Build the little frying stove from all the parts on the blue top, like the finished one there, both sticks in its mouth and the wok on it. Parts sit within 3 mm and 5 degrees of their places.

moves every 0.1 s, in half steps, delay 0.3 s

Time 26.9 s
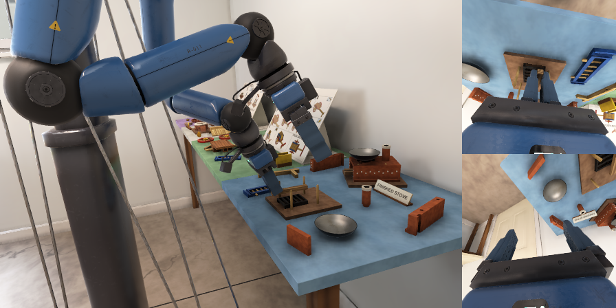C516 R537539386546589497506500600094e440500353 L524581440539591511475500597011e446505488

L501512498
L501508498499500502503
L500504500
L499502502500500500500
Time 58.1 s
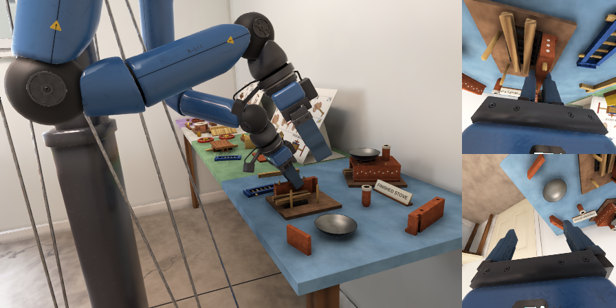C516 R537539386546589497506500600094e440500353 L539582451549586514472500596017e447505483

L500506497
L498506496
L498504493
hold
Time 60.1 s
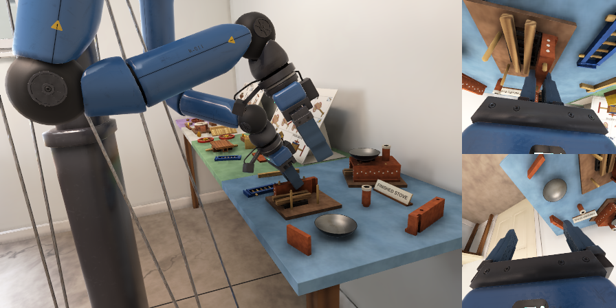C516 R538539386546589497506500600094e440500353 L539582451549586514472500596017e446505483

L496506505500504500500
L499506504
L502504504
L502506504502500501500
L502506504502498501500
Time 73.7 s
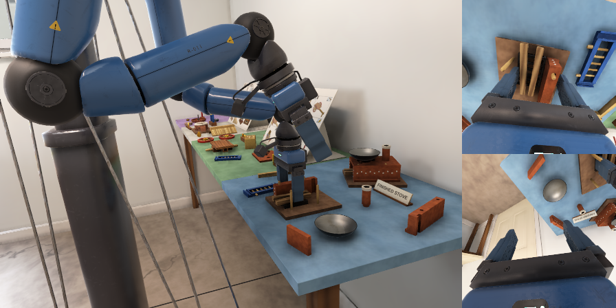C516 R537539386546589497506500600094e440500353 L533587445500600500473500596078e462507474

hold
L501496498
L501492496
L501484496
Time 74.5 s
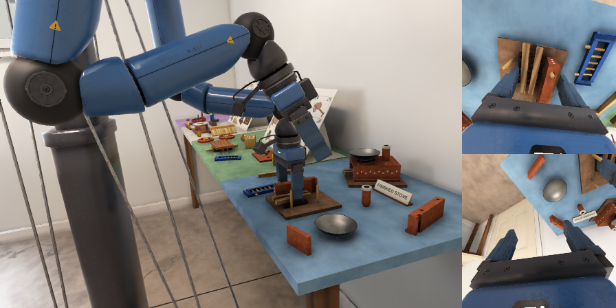C516 R537539386546589497506500600094e440500353 L533584445500600500472500596078e461507474

hold
hold
L511498509
L523498522
L537498534
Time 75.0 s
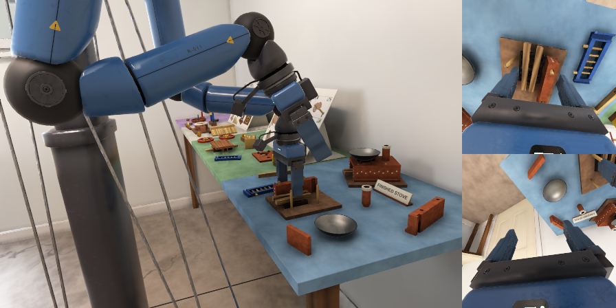C516 R537539386546589497506500600094e440500353 L533583445500600500472500596078e461507474

L546498541
L549498544
L543500539
L529508524
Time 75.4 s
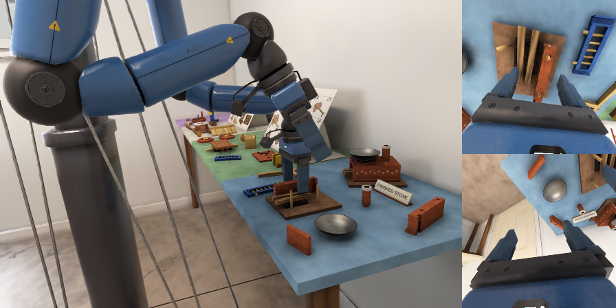C516 R537539386546589497506500600094e440500353 L540582452500600499473501596078e466506473

L514516512
L505518504
L500514500
L496508499
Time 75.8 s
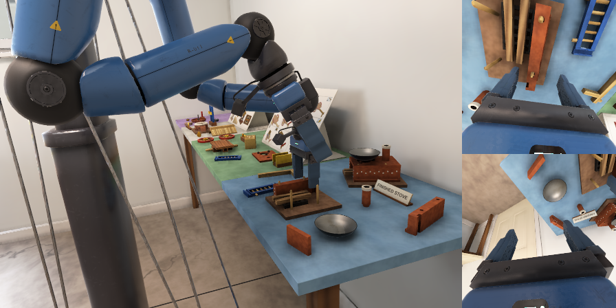C516 R537539386546589497506500600094e440500353 L547584457499600499473500596078e471506473

L494504498
L494502498
L493500499
L493500499
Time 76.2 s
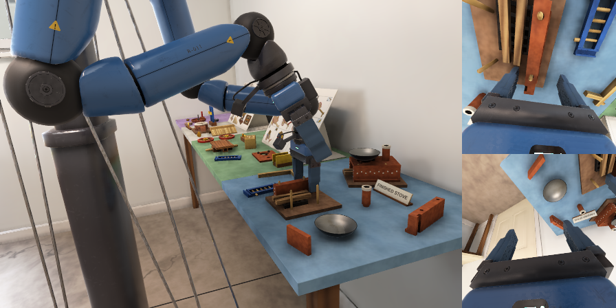C516 R537539386546589497506500600094e440500353 L547587457500600500472500596078e472506473

hold
L498498499
hold
L502498501
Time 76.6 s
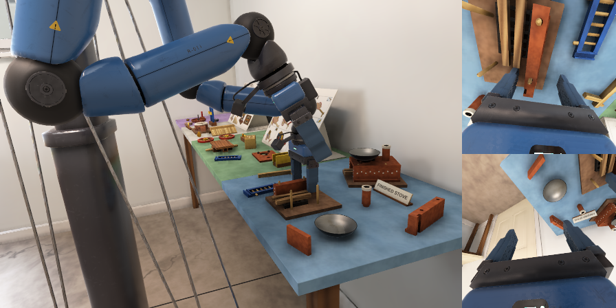C516 R537539386546589497506500600094e440500353 L545587457500600500472500596078e470506473

L504494501
L504484501
L504476501
L502482501
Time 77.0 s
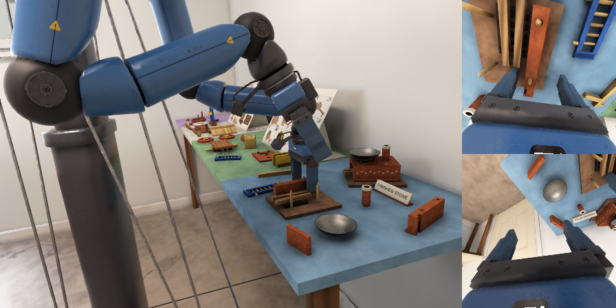C516 R537539386546589497506500600094e440500353 L546586457500600500473500596078e471506473

hold
hold
hold
hold
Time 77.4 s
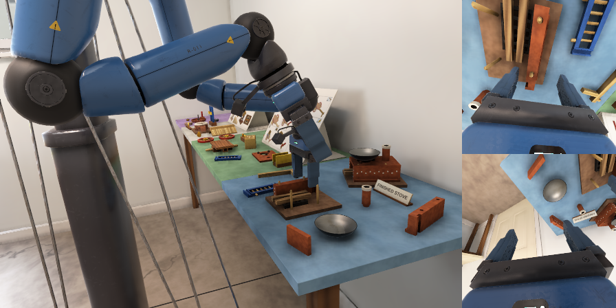C516 R537539386546589497506500600094e440500353 L546583457500600500473500596078e470506473

R515506504500498500460 L500484500
R534516510500494503460 L500464500
R561528517500486506460 L497450503501500498500
R583540525499478510500 L491446511502498494500
R598546530498470512460 L467458533505494481500
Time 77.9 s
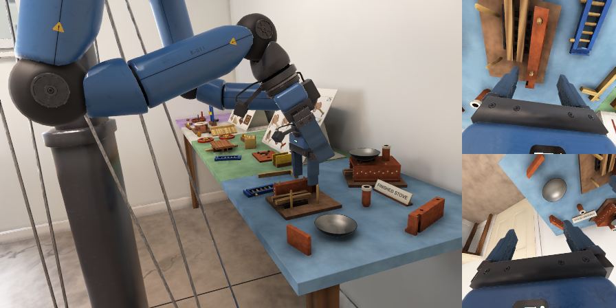C516 R541541387545589498504500600094e443501355 L546579457500600500473500596078e469506473

R604548532498464514469 L442472556511490468500
R604548532497462516500 L427482572515486458500
R602548531496462515500 L423484576517484454500
R602548531496462515500 L429486569515486463500
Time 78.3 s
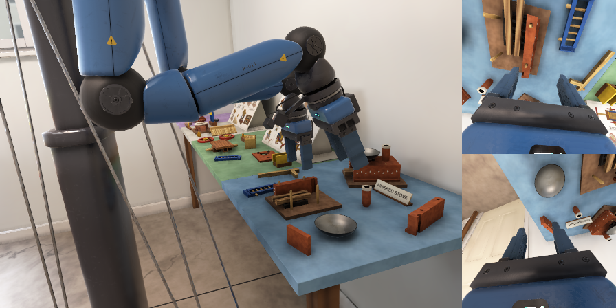C516 R562551393537593506483500598038e464506366 L540570464513599505469500595078e453506476

R601550530496462515500 L445488553512492473500
R595552527495468512500 L466494534507496485500
R587552524495474509500 L479498519502498494500
R569550521496482505500 L489498509
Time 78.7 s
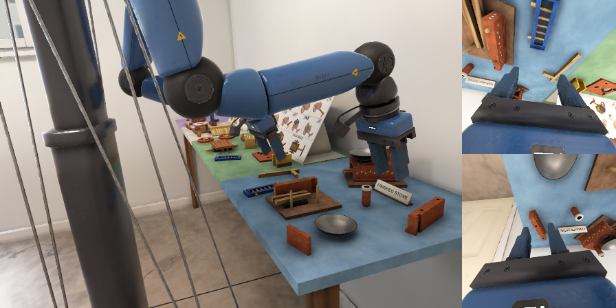C516 R584562400523597512455500589036e493503374 L525566478539591517460500592078e425500480

R547548516497490500500
R524540509
R507526504
R499514502
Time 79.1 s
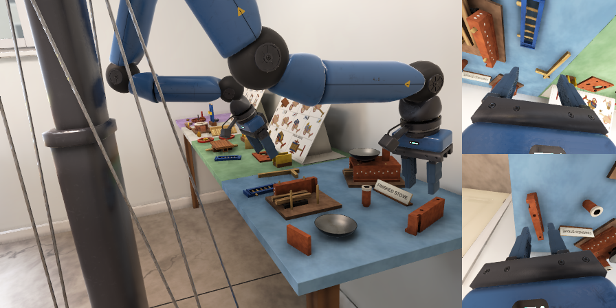C516 R600573404517598512443500582036e515494379 L522566481541590518459500591078e420498480

hold
hold
hold
hold
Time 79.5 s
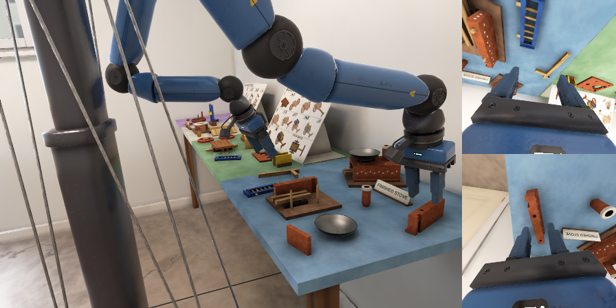C516 R600577405517598512443500582036e517493380 L522566481541589518459500591078e420498480

hold
R503510497
R507522495
R507528498
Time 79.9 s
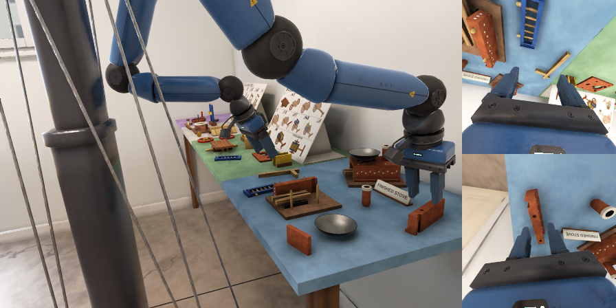C516 R601577405517598512443500582036e517493380 L522566481541590518459500591078e420498480

R504528501
R503522503
R503516503500500500474
R502510501
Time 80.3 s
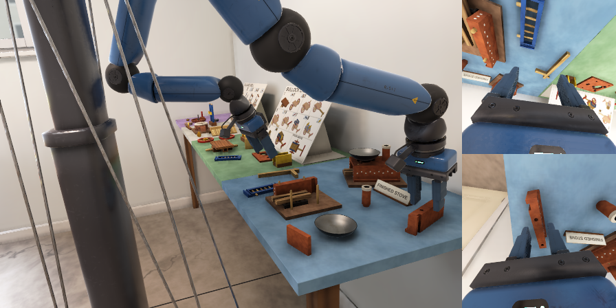C516 R602583404517598512443500582036e522489381 L522566481541589518459500591078e420498480

R502506501
hold
hold
hold
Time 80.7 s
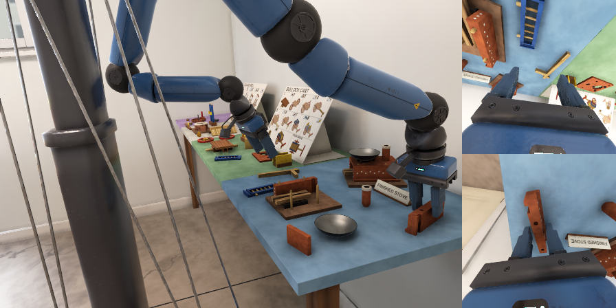C516 R602585405517598512443500582018e526486382 L522566481541589518459500591078e420498480

hold
R500484500
R499466502
R485448508
R469436515500498500500
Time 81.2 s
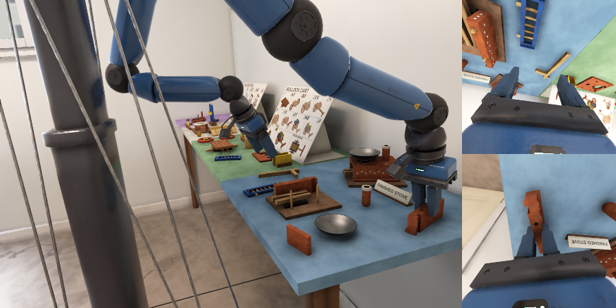C516 R602584405517598512443500582017e524488381 L522566481541590518459500591078e420498480

R450440526500480500500
R434450536502456501500
R434466536502436501500
R440476534500422500500
